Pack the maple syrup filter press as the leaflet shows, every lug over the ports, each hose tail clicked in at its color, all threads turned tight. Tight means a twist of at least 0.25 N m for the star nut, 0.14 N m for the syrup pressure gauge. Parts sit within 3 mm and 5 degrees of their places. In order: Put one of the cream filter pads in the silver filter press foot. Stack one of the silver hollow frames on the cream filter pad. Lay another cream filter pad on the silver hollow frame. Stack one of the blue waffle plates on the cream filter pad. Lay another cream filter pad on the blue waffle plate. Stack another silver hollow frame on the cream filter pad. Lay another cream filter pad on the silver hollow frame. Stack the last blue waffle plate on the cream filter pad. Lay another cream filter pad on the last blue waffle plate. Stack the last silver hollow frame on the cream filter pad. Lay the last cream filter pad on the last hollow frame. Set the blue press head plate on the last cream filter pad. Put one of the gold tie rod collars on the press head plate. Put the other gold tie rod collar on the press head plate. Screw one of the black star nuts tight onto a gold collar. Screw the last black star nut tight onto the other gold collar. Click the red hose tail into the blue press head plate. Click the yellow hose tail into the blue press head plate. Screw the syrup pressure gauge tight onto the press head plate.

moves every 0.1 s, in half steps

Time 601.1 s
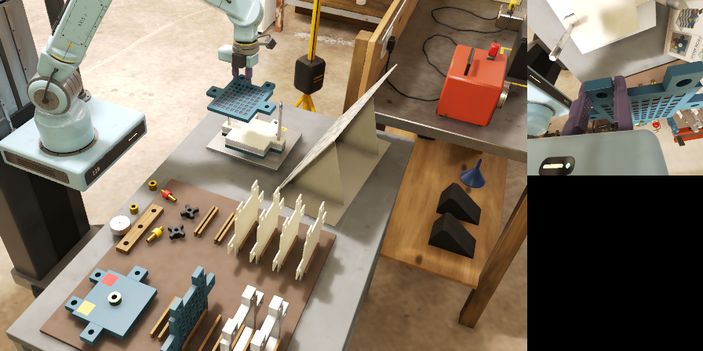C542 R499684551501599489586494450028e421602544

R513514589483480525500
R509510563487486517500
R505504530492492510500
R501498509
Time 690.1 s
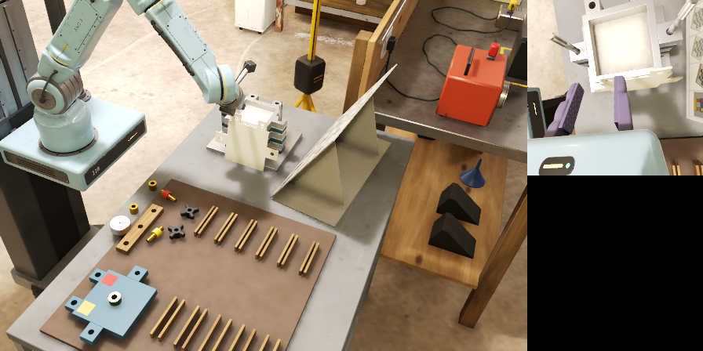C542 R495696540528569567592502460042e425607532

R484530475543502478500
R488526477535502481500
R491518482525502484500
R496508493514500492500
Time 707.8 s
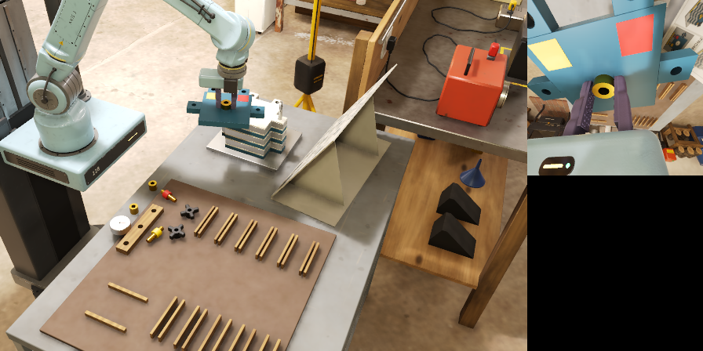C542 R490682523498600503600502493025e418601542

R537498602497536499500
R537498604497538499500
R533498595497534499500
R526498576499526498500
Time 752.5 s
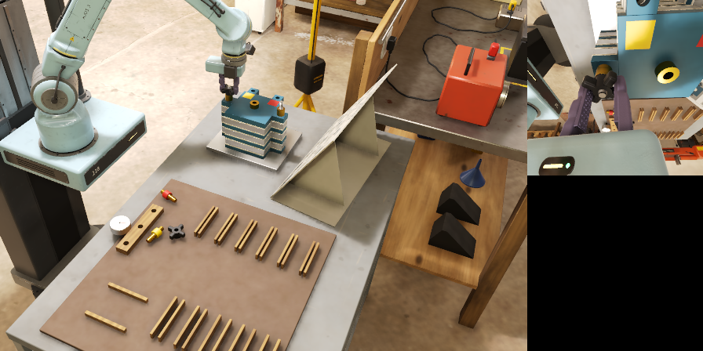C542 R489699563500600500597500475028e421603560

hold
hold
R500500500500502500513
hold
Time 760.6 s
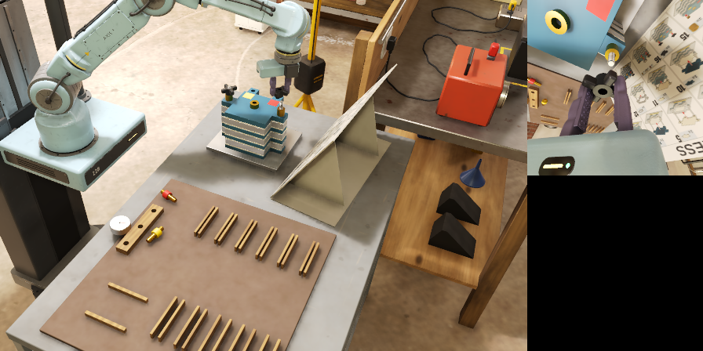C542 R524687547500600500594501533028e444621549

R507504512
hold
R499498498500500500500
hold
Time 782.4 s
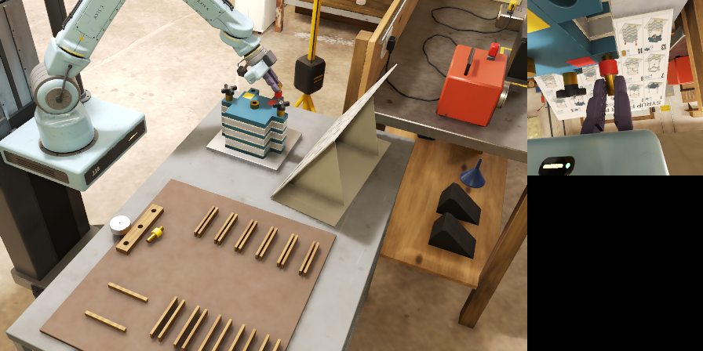C542 R522697569563573472541500591011e427610573

R500510500
R500514500
R500516500
R500522500
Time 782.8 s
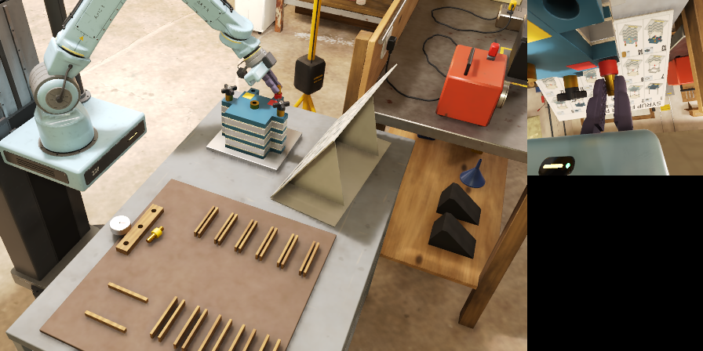C542 R522699569563572472541499591011e427611575

R500528500
R502528499
hold
hold
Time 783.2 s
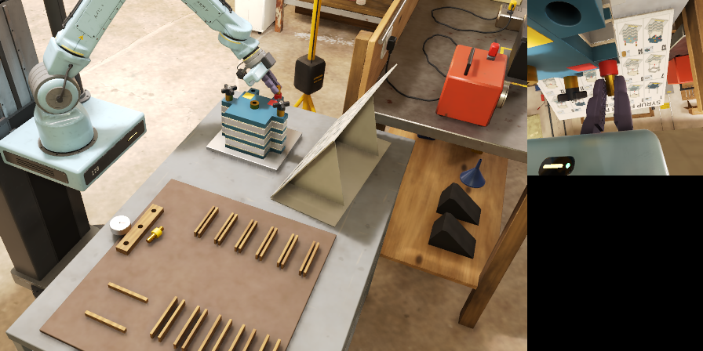C542 R522699569564571472541500591011e427611576

R502514499
R502504499
R502498499
R502494499
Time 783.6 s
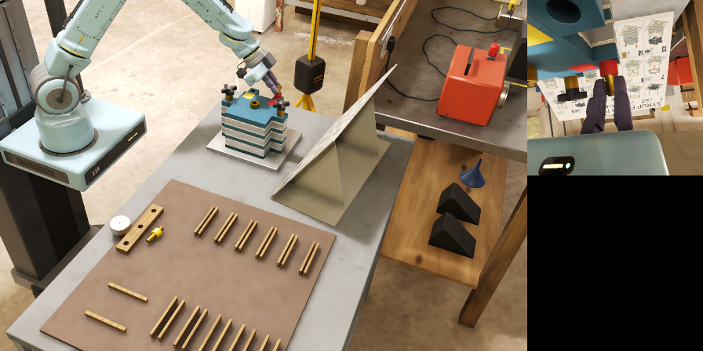C542 R522699569563573472541500591011e427611574

R502492499
hold
hold
R502492499499500498540
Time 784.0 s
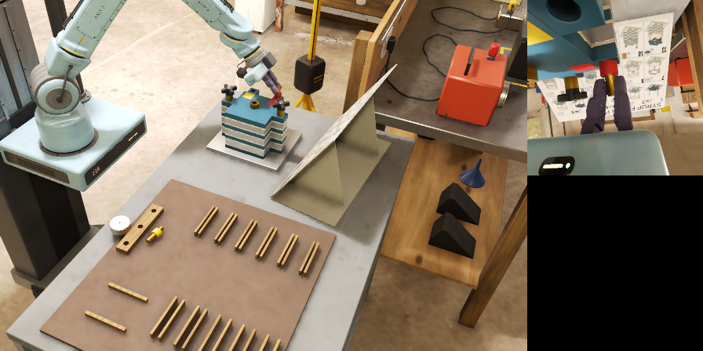C542 R522699569562573472541500591011e427610574

R502492499499500498540
R502494499500500500540
R501500497500500500540
R499500498500500500533
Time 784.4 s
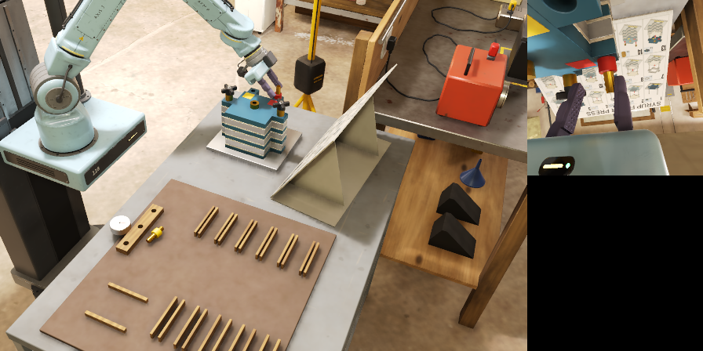C542 R522698569563573472541500591048e427610573

hold
hold
hold
R492490505
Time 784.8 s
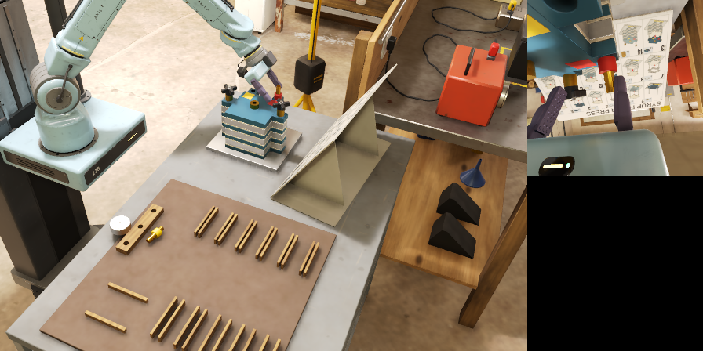C542 R522698569563573472541500591067e427610573

R476470515
R460454515
R451452500501500502500
R439460477503502508500
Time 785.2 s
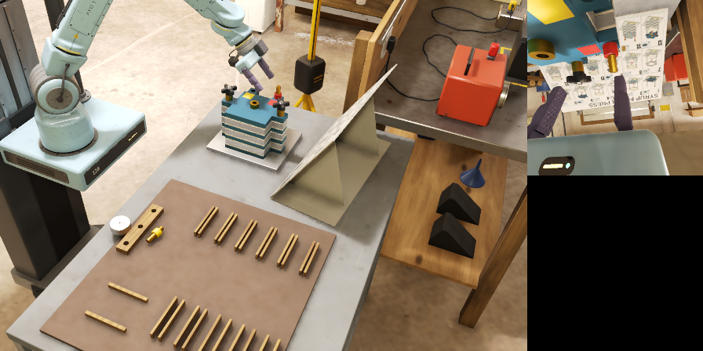C542 R514690571562573473541500591067e418604571

R422466454506502513500
R412476435508504516500
R413490417507504519500
R423504411508504521500
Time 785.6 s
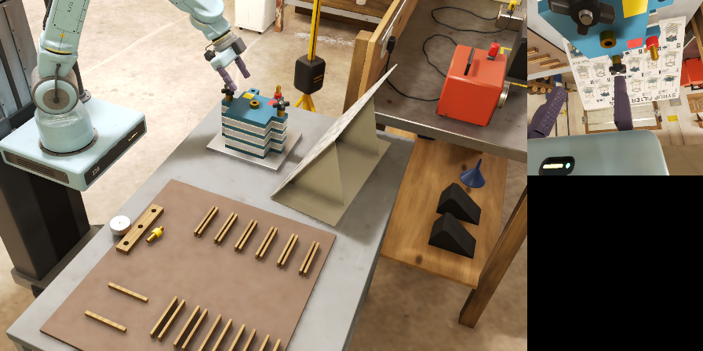C542 R496684557553581475543500590067e404595558

R438512412508506521500
R449520411508506521500
R456526414508504521500
R456530410508504521500
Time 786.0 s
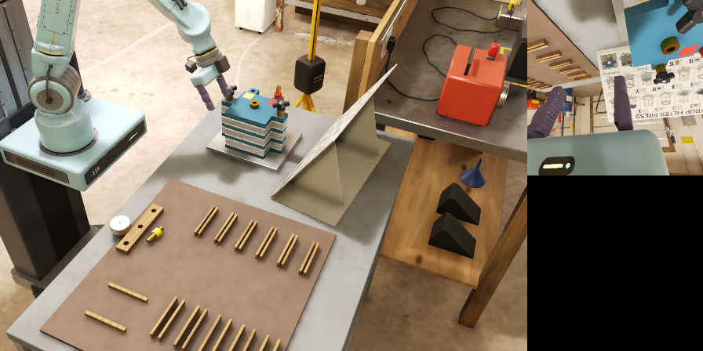C542 R484688538538590479547501589067e399593548

R452536405509506522500
R451540399509506522500
R452544396508504521500
R456542407508504516500
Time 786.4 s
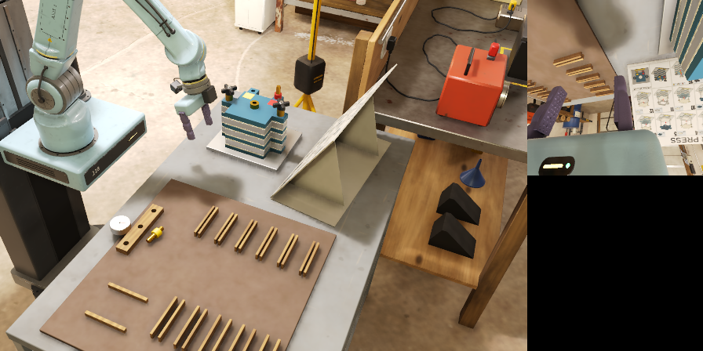C542 R473697516523596484550503587067e402594538

R462538424508504514500
R463538426507504512500
R462544416507504512500
R458552406508504514500
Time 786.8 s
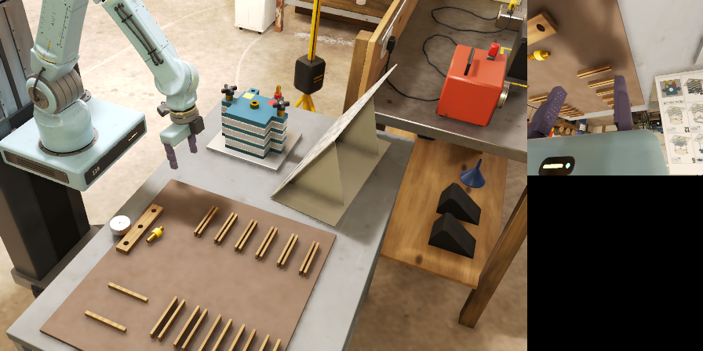C542 R465706498513599490552502585067e406597527

R455556401508504514500
R455556405509502511500
R457558404508502509500
R461552411508502509500
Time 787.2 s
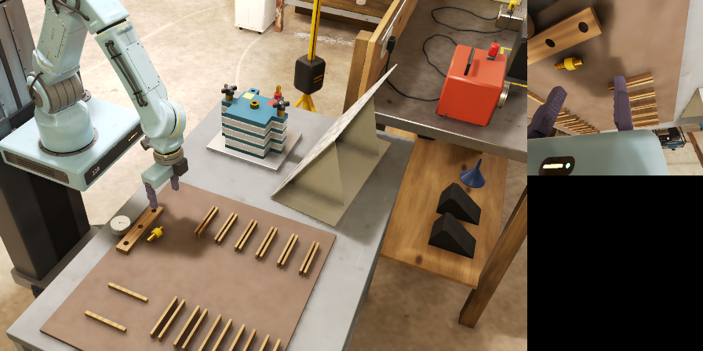C542 R455719477504600497553501584067e411605509

R467542429507502507500
R477526455
R491512482
hold
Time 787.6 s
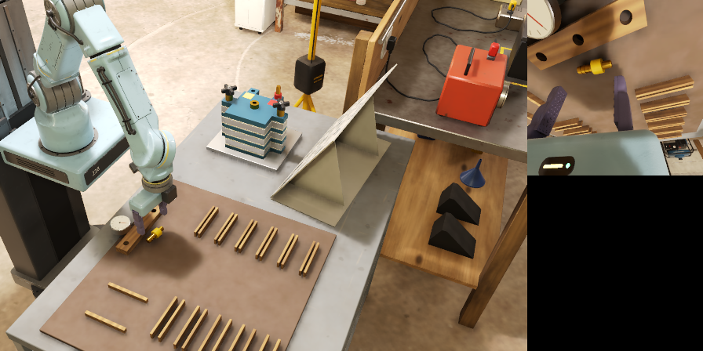C542 R450725466501600500554500584067e411611500

hold
hold
R497518499501500502500
R497536499501498502500
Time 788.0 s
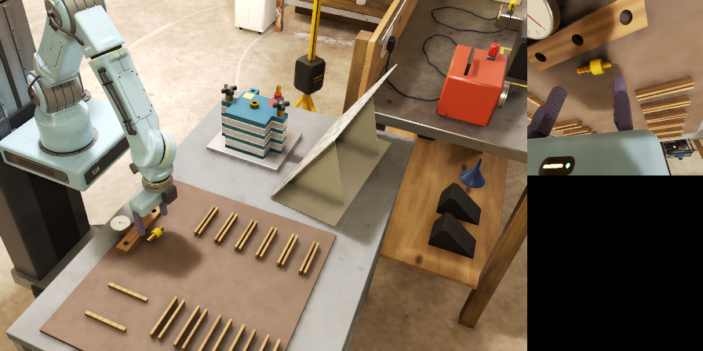C542 R450727466500600500554500584067e412611499

R499538498
R498534501
R500530500
R500526500
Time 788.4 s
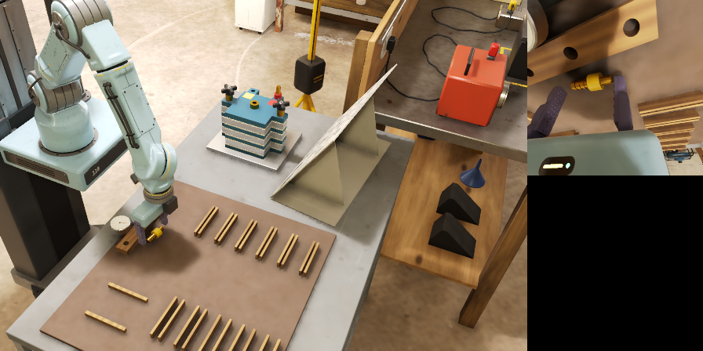C542 R450735466500600500553500585067e416616496

hold
hold
R500500500
hold
R500500500500500500460
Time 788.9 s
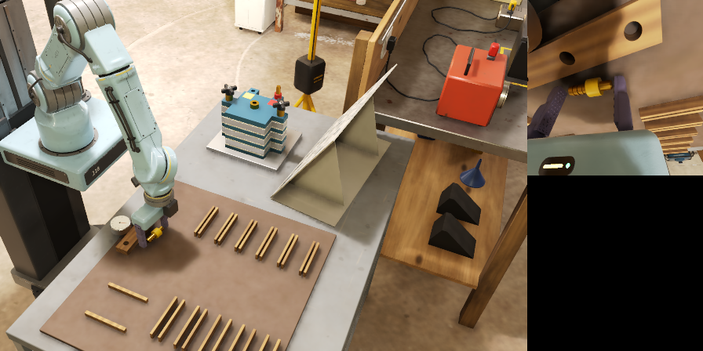C542 R450736466500600500553500585067e416617495

R500500500500500500460
R500500500500500500460
R500500500500500500460
R500500500500500500490
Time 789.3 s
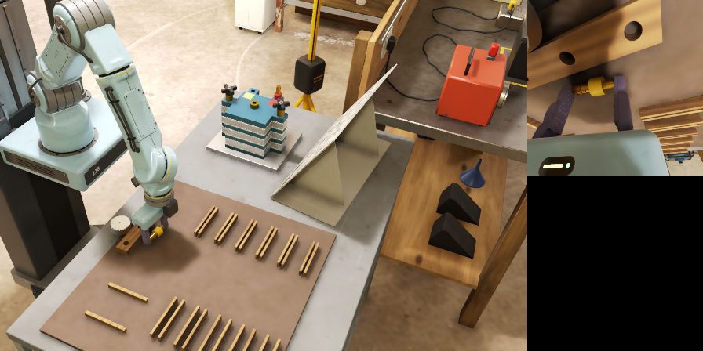C542 R450736466500600500553500585053e416617495

R500500500500500500490
R500496500500500500490
R500476500
R502460499
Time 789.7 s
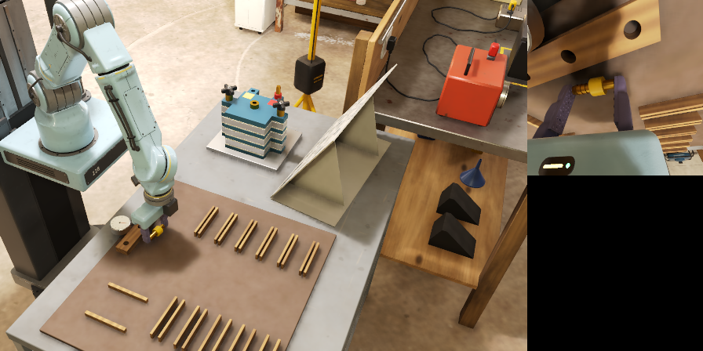C542 R450734466500600500553500584053e416615496

R507478493
R513510490
R511528491
R503530498
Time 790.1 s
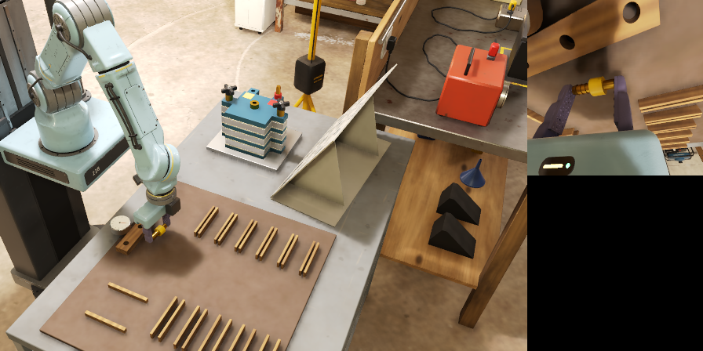C542 R452734464500600500553500585053e416616495

R500520500
hold
hold
R500504500500500500510
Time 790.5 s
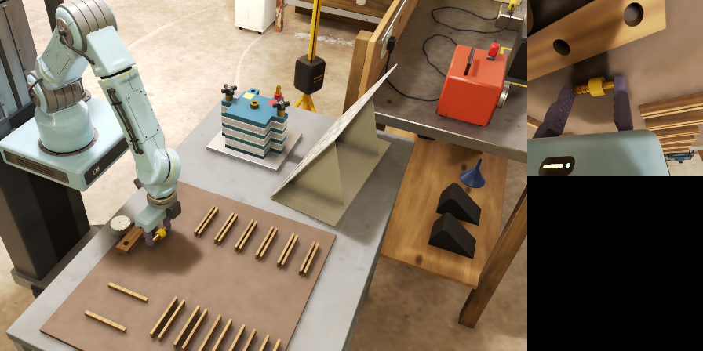C542 R452736464500600500553500585053e417618495

R500504500500500500508
hold
R500498500
R501484502
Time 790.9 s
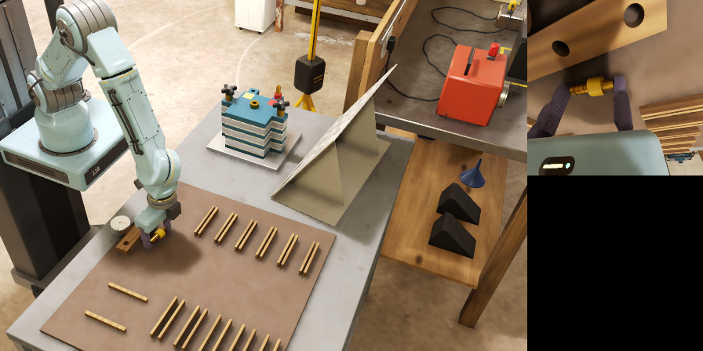C542 R452737464500600500553500585061e418618494

R502458503500498500500
R502434503502492499500
R501420502503484498500
R499416498507472496500
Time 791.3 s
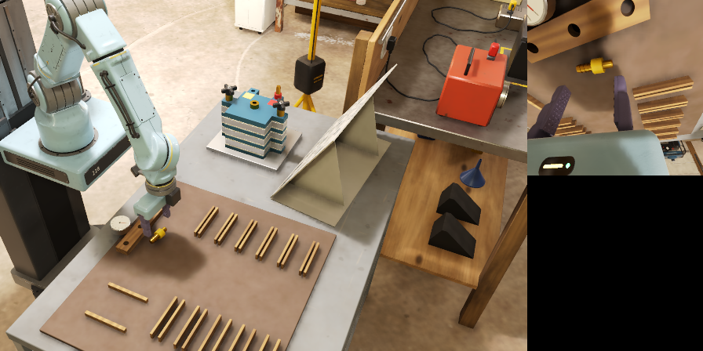C542 R452724465501600501548499588061e411611499

R497416495509458492500
R493432493510454489500
R492456491510456489500
R492480491508460490500
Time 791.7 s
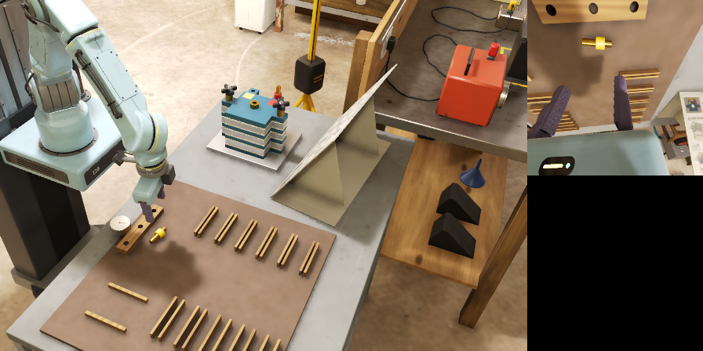C542 R451709463506599509517490598061e399606499

R494492490508464490500
R492498491509462488500
R490504487508456486500e465516458
R489508486508452483500e463520455
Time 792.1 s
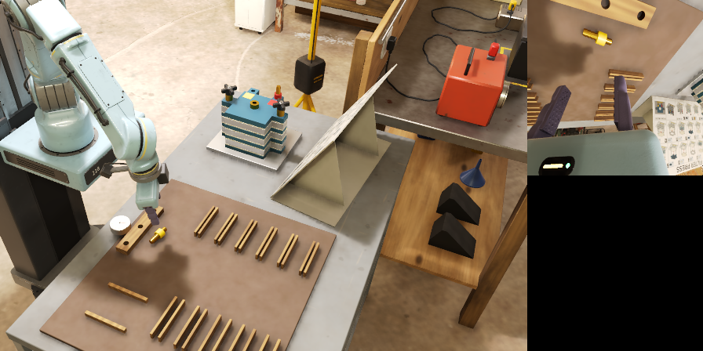C542 R449708461511598517485484598061e393608492

R489514486508454483500e465524456
R490518487506460482500e469524458
R490520487505468485500
R488524489506468482500
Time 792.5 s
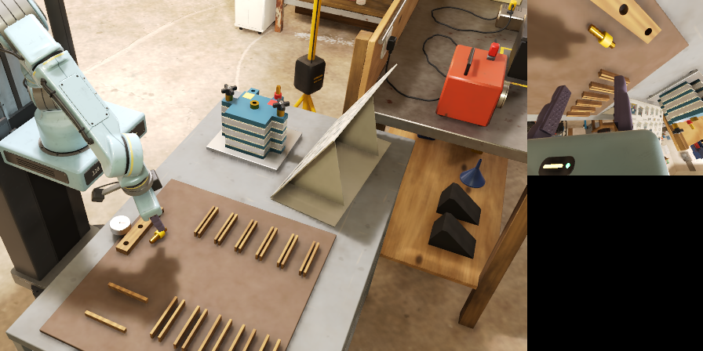C542 R447712458516595526454484587061e386613483

R486534485505462478500
R484542482506458475500
R486548481505454474500
R487546482503458475500
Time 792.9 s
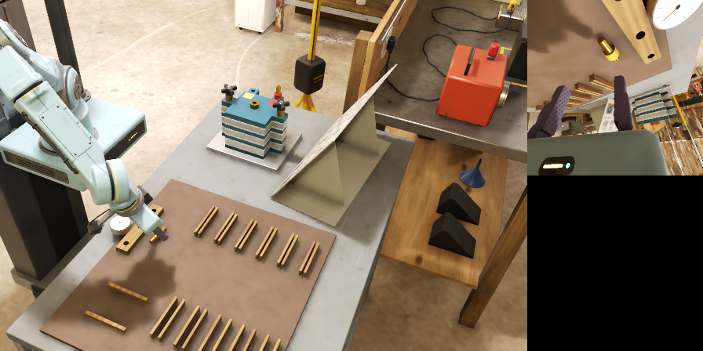C542 R444721454523590537426492567061e378624471

R487538487502468477500
R490524492502480485500
hold
R500502500
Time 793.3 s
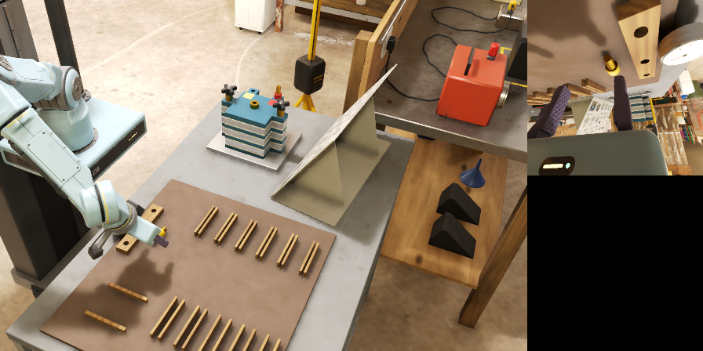C542 R442726452527587542415500553061e373632464

hold
hold
R503516505500500500465
R505534511500498500500
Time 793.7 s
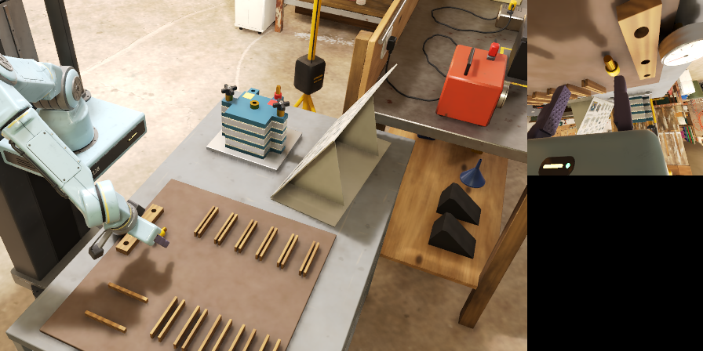C542 R442728453527587542416500554059e373632464

R506538513
R506530513
R506526513
R506522510
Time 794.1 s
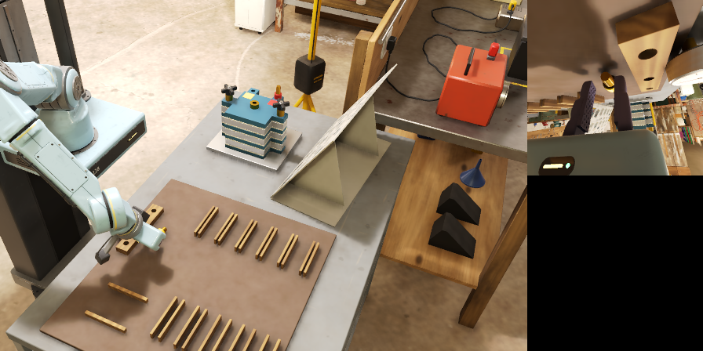C542 R443735456526587543415500553026e375636461

R503510505
hold
R500500500
hold
R500500500500500500474
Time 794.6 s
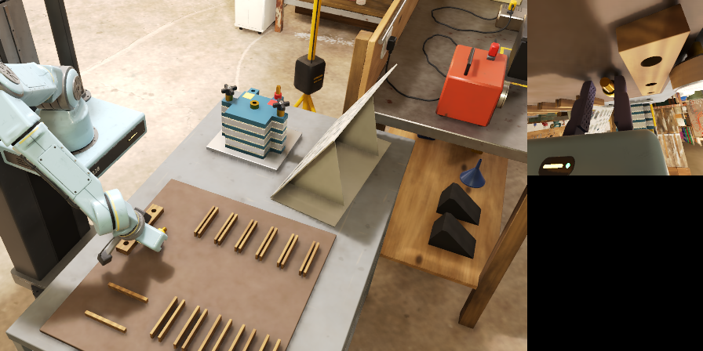C542 R444736457526587542415500553026e376637461

hold
hold
hold
hold
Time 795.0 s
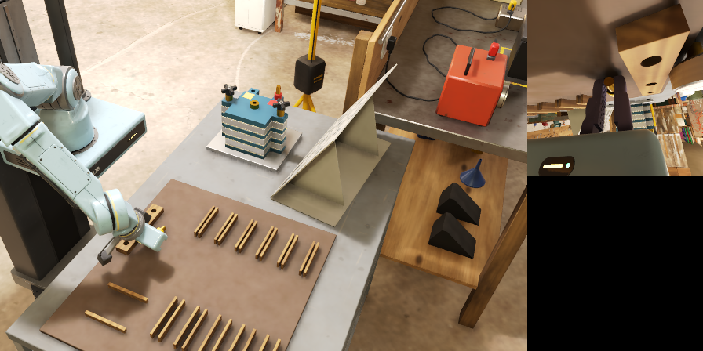C542 R444736456527587542415500553011e376637461

hold
R500496500
R502468503
R508438509498498501500
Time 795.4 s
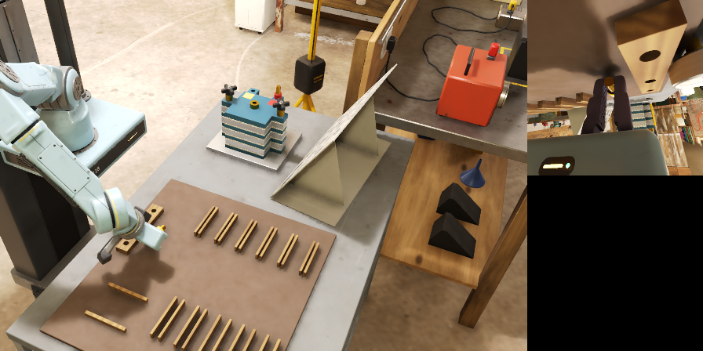C542 R444734457526587542415500553010e375635462

R527416528490496504500
R544410548485494507500
R554412561483492506500
R556418567480488505500
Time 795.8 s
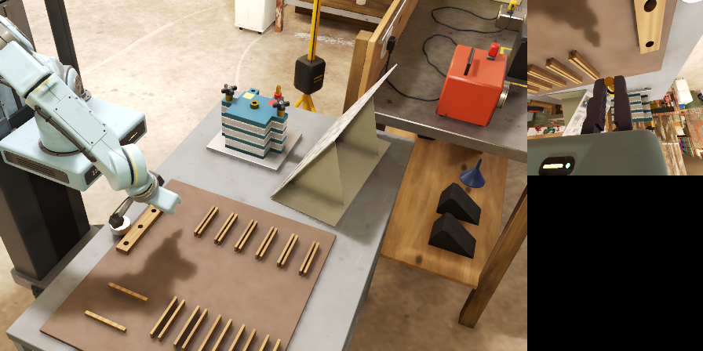C542 R452715466522591534413502549011e381619476

R560424573476486503500
R561432580474484504500
R559440583472482504500
R561448587471480502500
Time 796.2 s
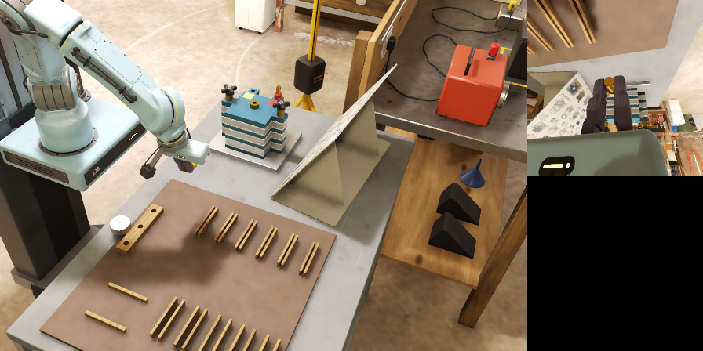C542 R465699483516597518407508537011e392606495

R554462579474480500500
R549470571477480500500
R550472577472480501500
R554470591467478500500
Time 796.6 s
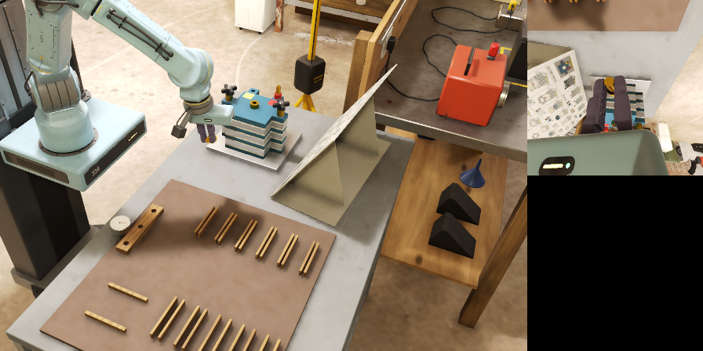C542 R477692501514599500403513520011e400600510

R556468602463474497500
R556468602463474497500
R550472599463476497500
R545476595462478495500
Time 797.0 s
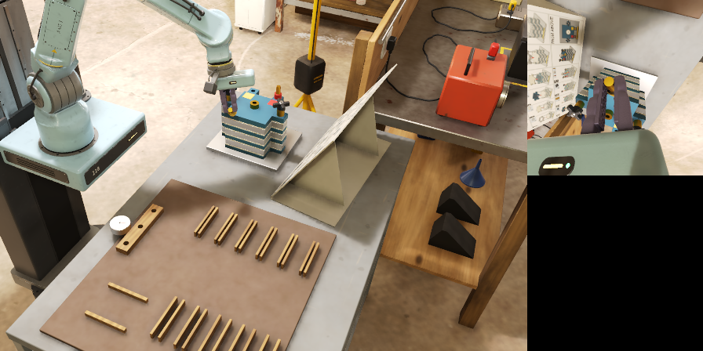C542 R489685523518595475402517497011e408598526

R537480585465480493500
R529486574471482495500
R526492583466480495500
R525498605458474493500e544518562
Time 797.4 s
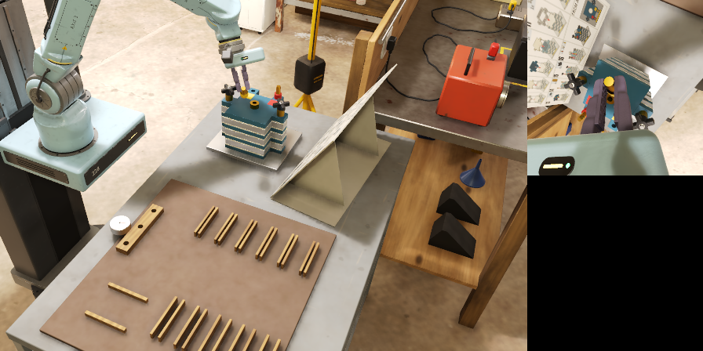C542 R496682542527585455404518477011e415599539

R520508615454472494500
R510518614453472496500
R504528616453472496500
R499532609457472496500
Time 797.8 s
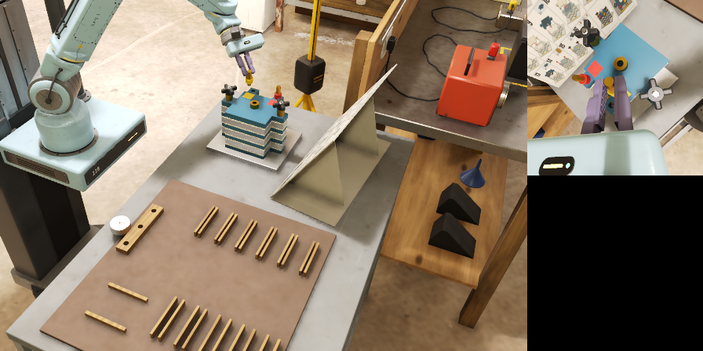C542 R499685567542564435413509452011e426606557

R496528585466478498500
R497520559476486499500
R497510530487492498500
hold
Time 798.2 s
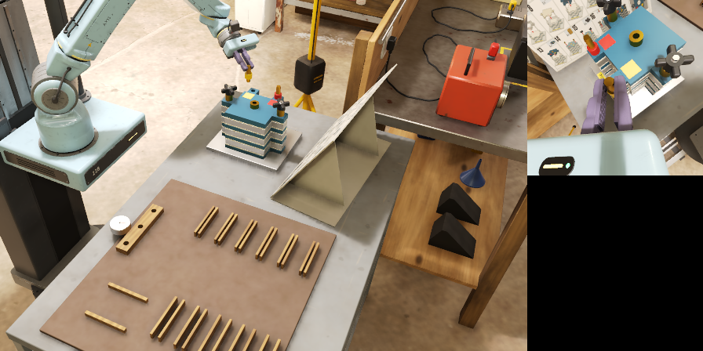C542 R498690581551550430419500441011e430612570

hold
hold
R509506488
R517512475
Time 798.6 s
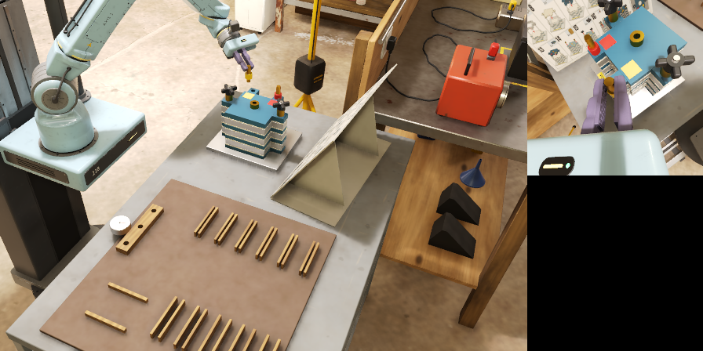C542 R499690580552550430419500441011e430612570

R520514471
R516512476
R509510488
R504510495
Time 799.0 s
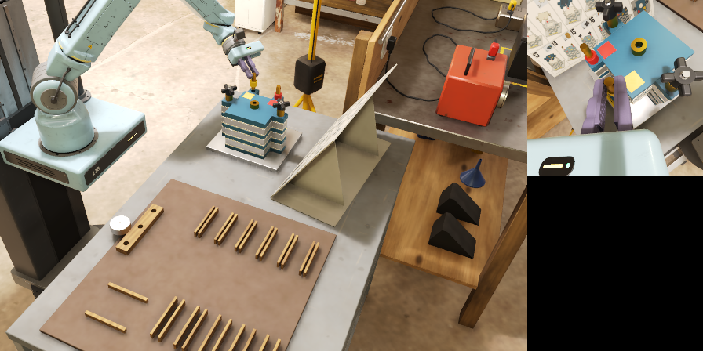C542 R502693575551550430419500441011e433613568

R500510500
R500512500e511508495
R500514500
R501518497
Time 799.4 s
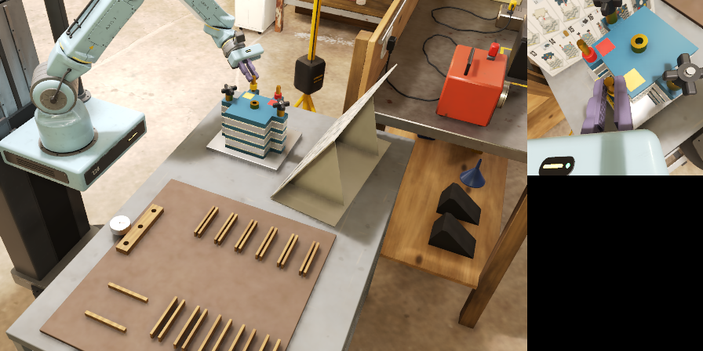C542 R502696575551550430419500441011e435614567

hold
hold
hold
R502504499
